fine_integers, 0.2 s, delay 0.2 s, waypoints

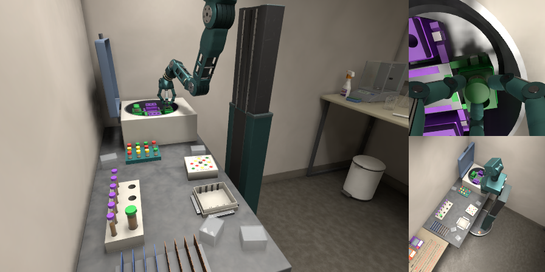R 192 -449 200, 0 -2 -100, -70 71 -1, 34, tips 0 -25 152, 22 13 152, -22 13 152. Base. Camera 526 893 610, -37 -83 -42, -92 40 3
19206,-44909,20036,11906,-28965,231,3391,0,-2522,15217,2170,1253,15204,-2207,1274,15241,0,0,0

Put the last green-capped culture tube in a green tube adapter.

19203,-44914,20378,11905,-28964,240,3919,0,-2853,15219,2434,1390,15207,-2359,1368,15242,0,0,2
